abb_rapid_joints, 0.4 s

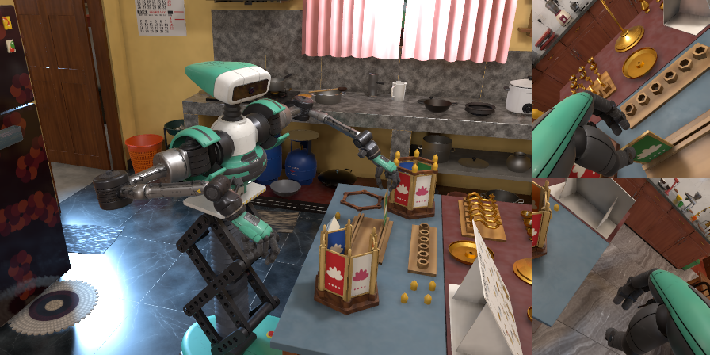R joints 102 104 -88 122 92 -63 3, 396 -400 331, 0 0 -100, 96 26 0, 34, tips 15 22 124, 24 71 125, 6 71 125, -10 40 66, -21 39 60. L joints 103 98 -113 112 61 -43 36, 442 468 199, 4 1 -100, -99 -17 -4, 24, tips 15 -27 124, 23 -66 125, 7 -66 125, -10 -40 66, -22 -39 59. Torso joints 316. Base. Camera 1003 -1281 1031, -50 76 -40, 84 54 -2
T_ROB_R: MoveAbsJ [101.5,104.4,-88.4,121.7,91.6,-62.5,2.6], vmax, fine, tool0;
T_ROB_R: g_MoveTo 34.0;
T_ROB_R: Set_thumb [15.4,22.2,124.1];
T_ROB_R: Set_index [23.6,70.9,125.3];
T_ROB_R: Set_middle [6.2,71.5,125.4];
T_ROB_R: Set_ring [-9.9,40.1,66.2];
T_ROB_R: Set_little [-21.2,39.1,59.8];
T_ROB_L: MoveAbsJ [102.8,98.4,-113.3,111.8,61.2,-43.3,35.5], vmax, fine, tool0;
T_ROB_L: g_MoveTo 23.6;
T_ROB_L: Set_thumb [15.2,-27.4,124.4];
T_ROB_L: Set_index [23.3,-66.0,125.0];
T_ROB_L: Set_middle [6.7,-66.0,124.9];
T_ROB_L: Set_ring [-9.6,-40.3,65.6];
T_ROB_L: Set_little [-21.5,-39.1,59.3];
Set_torso [315.8];
Set_base [0.0,0.0,0.0];

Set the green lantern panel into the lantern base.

T_ROB_R: g_MoveTo 34.7;
T_ROB_R: Set_thumb [15.4,22.1,124.1];
T_ROB_R: Set_index [23.6,70.8,125.3];
T_ROB_R: Set_ring [-9.9,40.0,66.4];
T_ROB_R: Set_little [-20.5,39.0,59.2];
T_ROB_L: MoveAbsJ [99.6,96.4,-116.2,109.6,57.6,-37.2,39.2], vmax, fine, tool0;
T_ROB_L: Set_thumb [15.3,-27.3,124.4];
T_ROB_L: Set_middle [6.8,-66.1,124.9];
T_ROB_L: Set_ring [-9.6,-40.8,65.9];
T_ROB_L: Set_little [-21.3,-38.6,59.1];
Set_base [0.1,0.2,0.0];
